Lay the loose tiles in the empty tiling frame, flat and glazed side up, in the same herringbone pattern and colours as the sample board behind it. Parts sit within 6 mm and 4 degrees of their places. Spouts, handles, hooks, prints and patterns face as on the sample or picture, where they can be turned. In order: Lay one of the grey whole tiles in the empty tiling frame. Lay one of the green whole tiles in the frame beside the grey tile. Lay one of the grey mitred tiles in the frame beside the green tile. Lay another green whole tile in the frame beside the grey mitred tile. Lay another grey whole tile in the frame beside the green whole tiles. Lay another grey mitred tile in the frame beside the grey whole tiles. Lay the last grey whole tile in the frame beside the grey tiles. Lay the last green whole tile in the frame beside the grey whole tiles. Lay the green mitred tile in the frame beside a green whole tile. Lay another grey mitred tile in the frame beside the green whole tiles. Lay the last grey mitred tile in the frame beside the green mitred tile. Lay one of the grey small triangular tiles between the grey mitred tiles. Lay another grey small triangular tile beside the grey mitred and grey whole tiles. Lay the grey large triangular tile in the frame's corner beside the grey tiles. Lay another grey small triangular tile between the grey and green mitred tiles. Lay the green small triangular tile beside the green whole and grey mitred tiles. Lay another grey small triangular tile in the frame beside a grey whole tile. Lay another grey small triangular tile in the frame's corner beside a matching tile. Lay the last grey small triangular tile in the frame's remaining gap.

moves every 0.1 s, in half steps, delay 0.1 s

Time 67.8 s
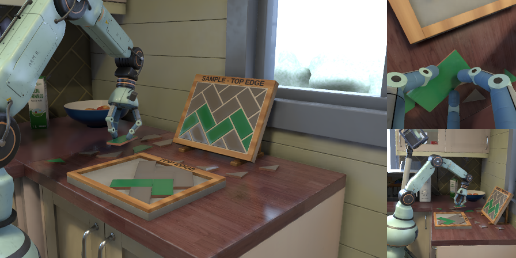C513 R440567529491594467400491501036t500470646i516510643m477518646e417467477

R526500375497470494500
R526500377498470495500
R526500375498470495500
R525500381497470496500
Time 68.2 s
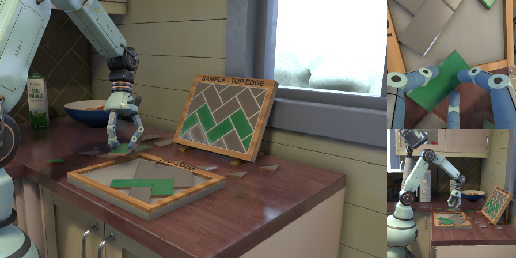C513 R446567503502594466402494479036t500470646i516510643m477518646e413457460

R522502395497474496500
R518506423497480496500
R512512454499488497500
R506514478499494497500
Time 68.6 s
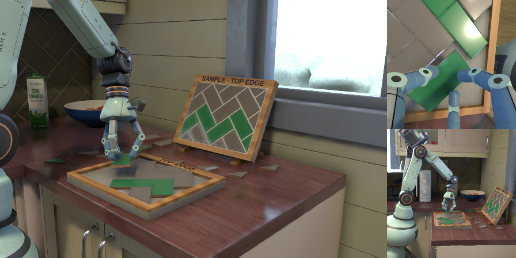C513 R451567480511594466408497461036t500470646i516510643m477518646e408451446

hold
hold
hold
R499504502501502498500
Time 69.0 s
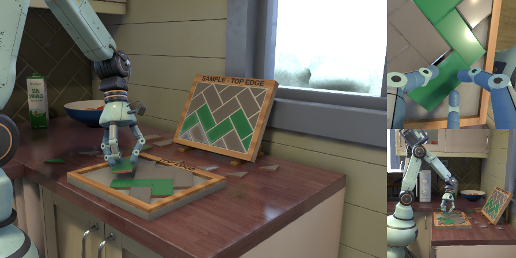C513 R452569477513593466409498459036t500470646i516510643m477518646e407451446

R499510502502504497500
R499514502
R499516502503502499500
R500518500
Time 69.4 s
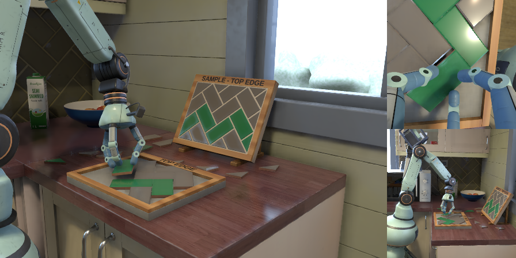C513 R452571478513593467408499461036t500470646i516510643m477518646e408451446

R500516500
R502510497
R505504496
hold
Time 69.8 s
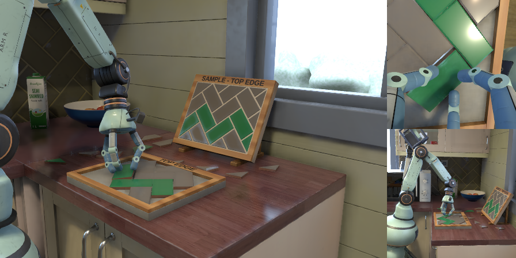C513 R452574478513594468408500461036t500470646i516510643m477518646e409452448

R501500498
hold
hold
R500498500m507492497
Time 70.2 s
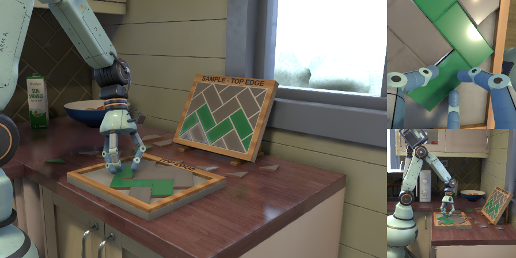C513 R452574477513594468408500461036t500470646i516510643m477518646e409452448

R500496500t500503499i505502501m503495498
R500492500t500495500i513507503m494499500
R500488500t500490500i518510503m489503500
R501482507t500489500i515509502m487503500
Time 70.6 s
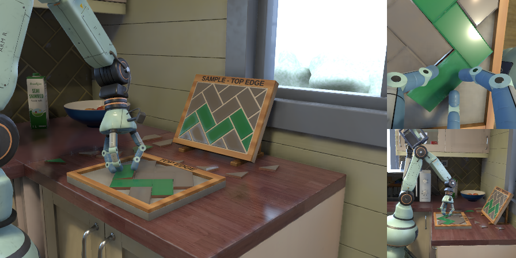C513 R452574477513594468408500461040t500469646i520511644m477518646e409452447

R499476518500502500500t500493500
R499478547499510502500m496501500
R499486580500516504500i502501500
R500494606499520506500
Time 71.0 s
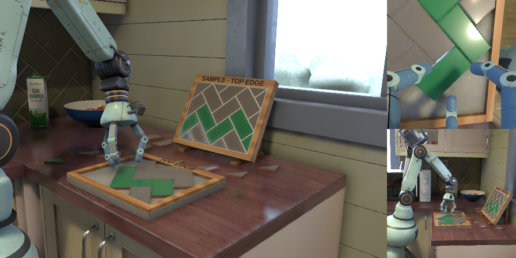C513 R452569482512594467407500464065t500459646i534520646m465521646e409452448

R499498621499524506500
R498500627501524507500
R499500628502524508500
R499500625503524506500
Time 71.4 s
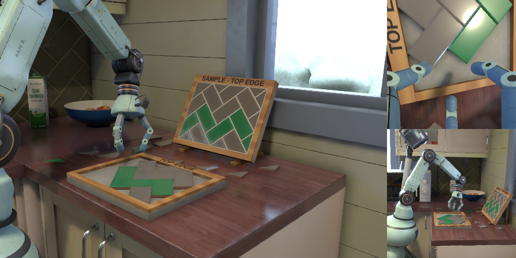C513 R451568507502594465402495480066t500459646i535520646m465521646e416460464

R498500627502526505500
R499502628503526506500
R500504624503524506500
R500514610503522506500
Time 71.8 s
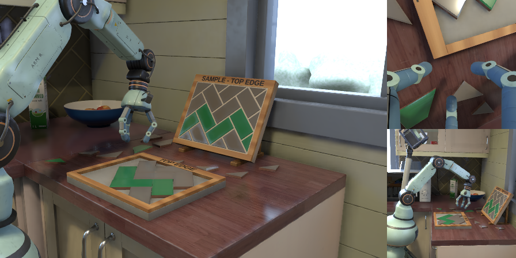C513 R450568534492594466400490498066t500459646i535520646m465521646e422473482

R499526591503518504500
R500530557503512504500
R500528528
R501516507
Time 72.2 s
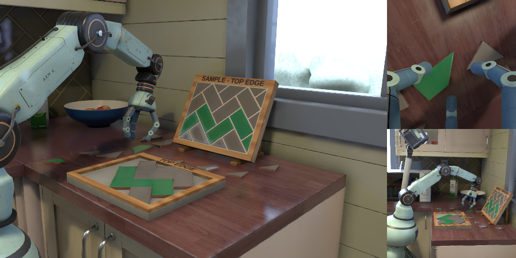C513 R449573553484594469401487511066t500459646i535520646m465521646e426489496

hold
R500502500
hold
hold
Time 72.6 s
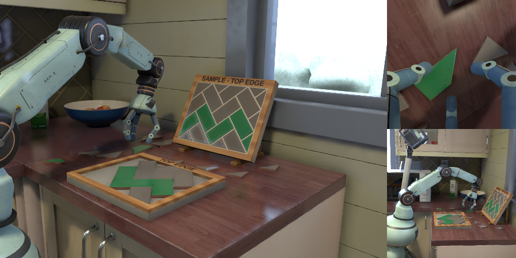C513 R449575555483594469402486511066t500459646i535520646m465521646e426491497

R500506500501502498500
R500514500
R500520500
R500522500
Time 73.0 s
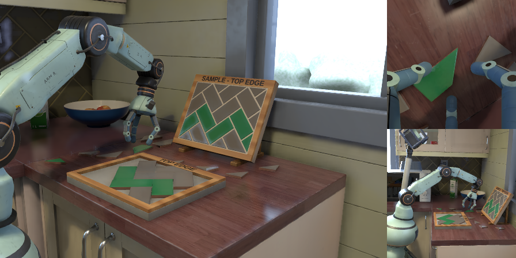C513 R449576555484594470402487512066t500459646i535520646m465521646e427491497

R500518500
R502512501
R500506500
R500502500
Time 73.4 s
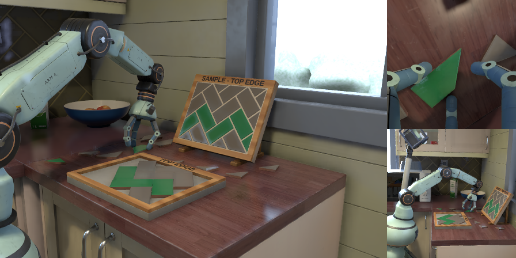C513 R449580555484594470402487512066t500459646i535520646m465521646e427492498

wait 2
Rt500511500i490494500m510494500
hold
Rt500512500i490494500m510494500
Rt500500499i499499499m502499499
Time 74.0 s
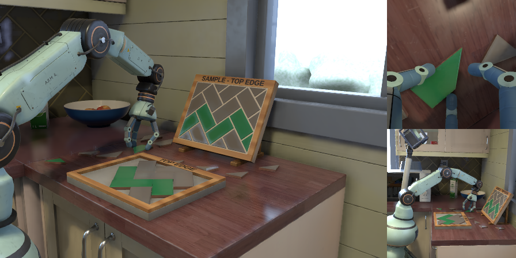C513 R449581555484594470402487512052t500467646i529517647m470517647e427492498

Rt500506499i493496498m508495498
Rt500508498i492495497m510493497
R501494498i491495497m510493497
R500482496
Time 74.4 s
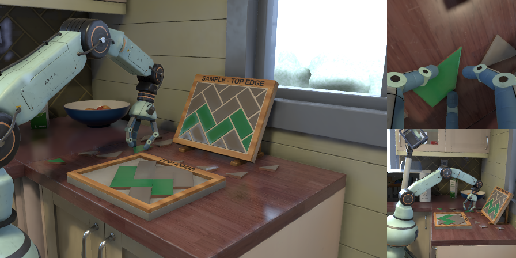C513 R449580555484594470402487512042t500470646i522512645m474517646e427492498

R495464484500508500500
R491446463502520501500i499500500
R488440436501532503500
R481452407503542504500
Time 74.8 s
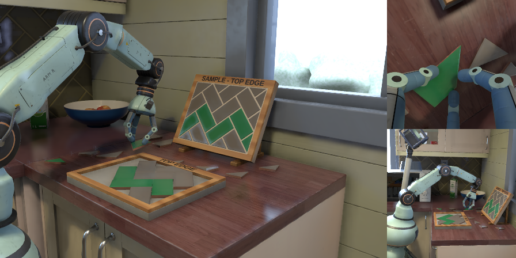C513 R448573551482594472403487519037t500470647i517510643m476518646e426486493

R477472389503546504500
R475488381503548504500
R473498380503550504500
R473500380501550503500
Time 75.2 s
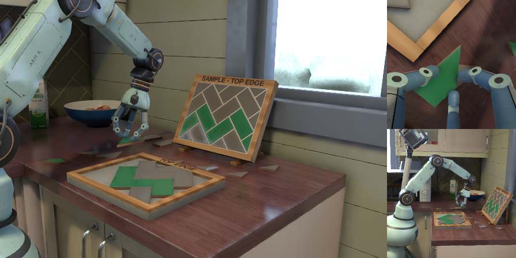C513 R444566529472594482414484549037t500470647i517510643m476518646e423467473

R473500377501548503500
R473500377503548504500
R474500387503544502500
R478502400502540501500
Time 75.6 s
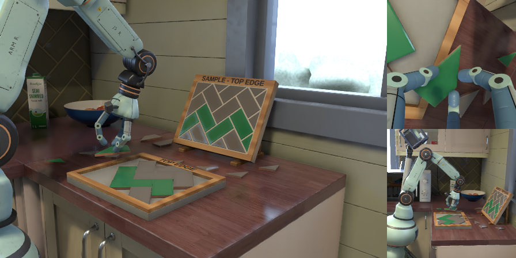C513 R438566503465594496438480576037t500470647i517510643m476518646e415455452

R483508424499532502500
R490514453499520502500
R496512479498508499500
R498506495
